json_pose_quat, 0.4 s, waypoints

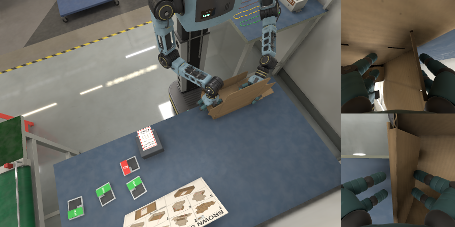R 389 -118 830, 0 -1 -100, -3 100 -1, 42, tips 19 -26 110, 19 33 116, -19 32 115, -19 -26 111. L 432 104 836, 45 -66 -59, 87 48 13, 77, tips 19 47 131, 19 -46 131, -19 -47 131, -19 47 131. Base. Camera 764 -430 1811, -39 9 -92, 37 93 -7
{"right": {"position": [0.389, -0.118, 0.830], "rotation": [0.001, 0.014, -1.000, 0.005], "gripper": 0.042, "thumb": [0.019, -0.026, 0.110], "index": [0.019, 0.033, 0.116], "middle": [-0.019, 0.032, 0.115], "ring": [-0.019, -0.026, 0.111]}, "left": {"position": [0.432, 0.104, 0.836], "rotation": [0.414, 0.477, 0.754, -0.178], "gripper": 0.077, "thumb": [0.019, 0.047, 0.131], "index": [0.019, -0.046, 0.131], "middle": [-0.019, -0.047, 0.131], "ring": [-0.019, 0.047, 0.131]}, "base": [0.000, 0.000, 0.000]}

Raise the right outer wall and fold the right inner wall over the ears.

{"right": {"position": [0.389, -0.119, 0.819], "rotation": [0.003, 0.014, -1.000, 0.023], "gripper": 0.037, "thumb": [0.019, -0.020, 0.109], "index": [0.019, 0.033, 0.117], "middle": [-0.019, 0.032, 0.116], "ring": [-0.019, -0.022, 0.109]}, "left": {"position": [0.431, 0.104, 0.827], "rotation": [0.418, 0.485, 0.750, -0.164], "gripper": 0.084, "thumb": [0.018, 0.046, 0.130], "index": [0.019, -0.054, 0.132], "middle": [-0.019, -0.046, 0.131], "ring": [-0.019, 0.046, 0.131]}}
